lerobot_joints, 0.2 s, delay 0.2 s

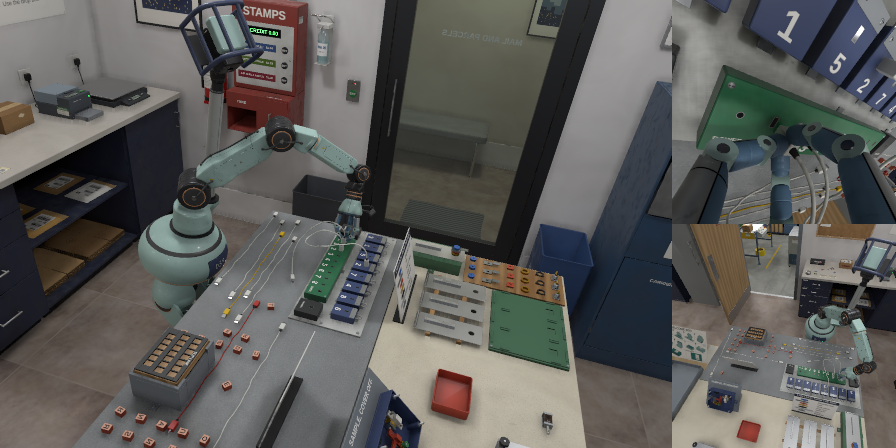R joints -29 42 76 -30 73 132, 514 168 951, 0 -48 -88, 1 -88 48, 5, tips 0 -5 142, 13 3 145, -12 3 145. Torso joints 274. Base. Camera 885 -1425 2023, -21 82 -53, 95 30 8
{"j1.pos": -28.7, "j2.pos": 41.8, "j3.pos": 76.2, "j4.pos": -30.2, "j5.pos": 72.7, "j6.pos": 132.3, "grip.pos": 3, "thumb_x.pos": 0.0, "thumb_y.pos": -4.7, "thumb_z.pos": 142.0, "index_x.pos": 12.9, "index_y.pos": 3.4, "index_z.pos": 145.0, "middle_x.pos": -12.3, "middle_y.pos": 3.0, "middle_z.pos": 145.1, "t1.pos": 274.3, "forward.pos": 0.0, "left.pos": 0.0, "turn_left.pos": 0.0}

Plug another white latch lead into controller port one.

{"j1.pos": -28.6, "j2.pos": 42.4, "j3.pos": 76.3, "j4.pos": -30.1, "j5.pos": 71.7, "j6.pos": 132.5, "grip.pos": 8, "thumb_x.pos": 0.0, "thumb_y.pos": 1.3, "thumb_z.pos": 138.0, "index_x.pos": -19.0, "index_y.pos": -4.9, "index_z.pos": 122.9, "middle_x.pos": 20.7, "middle_y.pos": -5.0, "middle_z.pos": 121.1, "t1.pos": 274.3, "forward.pos": -0.2, "left.pos": 0.2, "turn_left.pos": 0.0}
